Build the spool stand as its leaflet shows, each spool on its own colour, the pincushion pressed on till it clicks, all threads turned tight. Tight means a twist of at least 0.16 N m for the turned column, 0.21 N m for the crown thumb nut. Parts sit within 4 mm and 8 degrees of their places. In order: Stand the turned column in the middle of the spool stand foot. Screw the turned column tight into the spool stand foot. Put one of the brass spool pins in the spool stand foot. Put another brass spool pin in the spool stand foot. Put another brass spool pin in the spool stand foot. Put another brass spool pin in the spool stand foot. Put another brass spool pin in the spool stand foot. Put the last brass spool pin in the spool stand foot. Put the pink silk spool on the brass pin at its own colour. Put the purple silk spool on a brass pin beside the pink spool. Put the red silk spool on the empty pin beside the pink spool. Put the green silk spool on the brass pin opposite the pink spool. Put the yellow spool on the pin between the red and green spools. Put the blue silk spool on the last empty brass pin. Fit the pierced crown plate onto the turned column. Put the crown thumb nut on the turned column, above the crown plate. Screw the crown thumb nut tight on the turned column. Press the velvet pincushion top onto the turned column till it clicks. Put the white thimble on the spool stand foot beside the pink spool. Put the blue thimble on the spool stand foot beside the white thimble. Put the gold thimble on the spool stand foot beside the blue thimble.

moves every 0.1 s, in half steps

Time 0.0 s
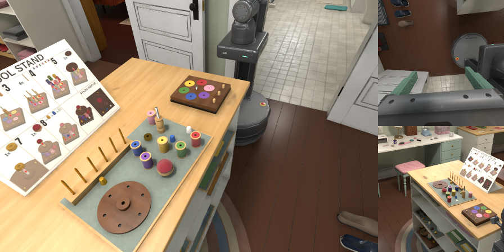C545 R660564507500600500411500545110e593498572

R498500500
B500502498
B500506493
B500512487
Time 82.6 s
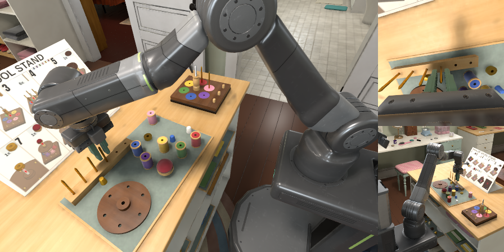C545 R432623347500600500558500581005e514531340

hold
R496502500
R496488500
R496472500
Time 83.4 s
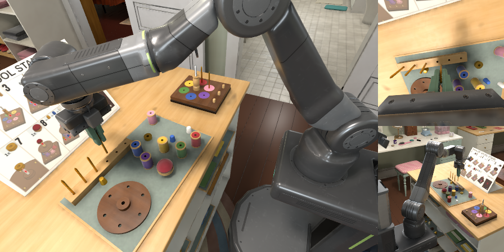C545 R435609351500600500558500581005e518526341

R542460571
R549484581
R553500588
R554506588
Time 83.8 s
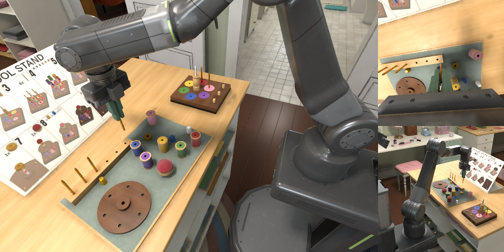C545 R447605369500600499558501581005e527518349

R554510588
R554510588
R554510588
R554510588
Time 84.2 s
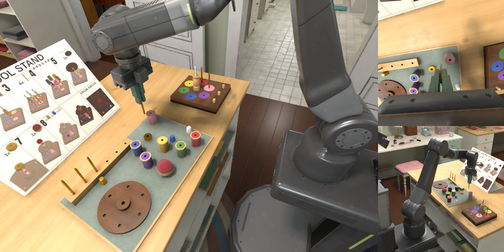C545 R461607391500600499558501581005e536513359

R554512588
R553510588
R554510588
R554510588
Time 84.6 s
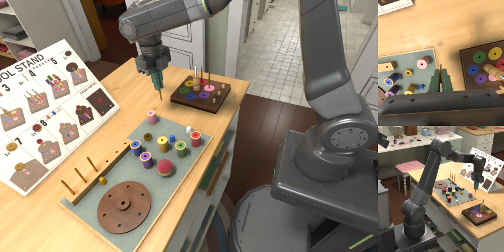C545 R472609408500600499558501581005e540511365

R554510588
R553510588
R554510590
R554510588
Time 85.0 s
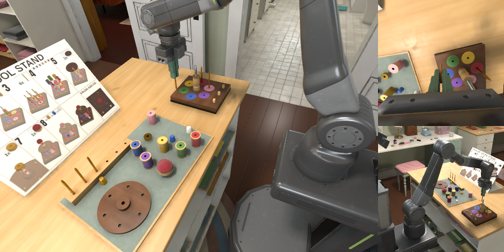C545 R484610428500600499558501581005e544511374

R553510586
R547510579
R536508560
R524506538
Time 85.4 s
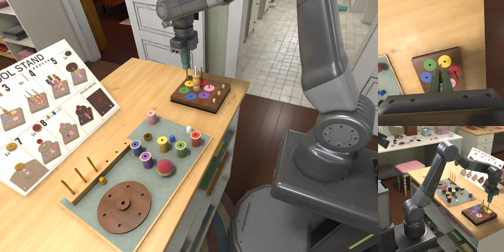C545 R494612443500600499558501581005e546512381

R509504517
R500502506
hold
hold
R498516498
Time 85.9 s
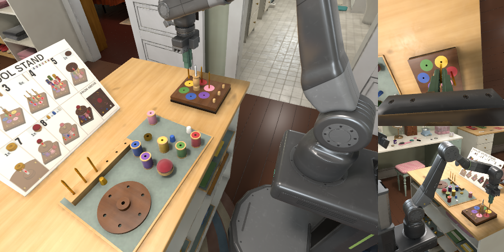C545 R495612444500600500558500581005e547512382

R500526498
R498528500
R498522500
R496520500
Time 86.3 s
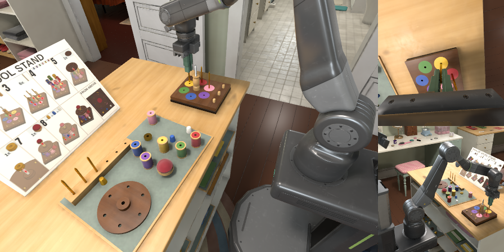C545 R495616444500600500558500581005e545513384

R496518500
R496518500
R498518498
R498520498
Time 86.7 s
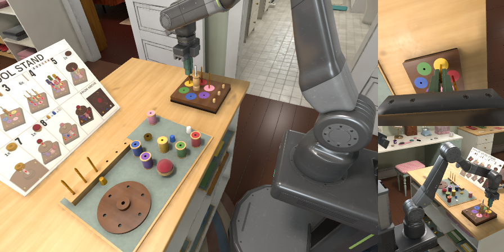C545 R495620444500600500558500581005e544514384

R496518500
R496512500
hold
hold
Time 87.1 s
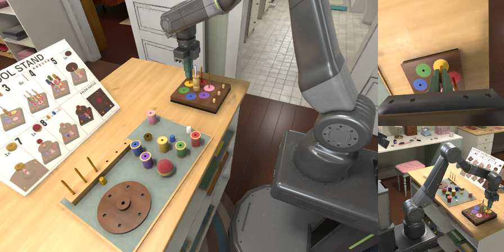C545 R495622444500600500558500581005e543515385

R498502500500498500512
hold
hold
hold
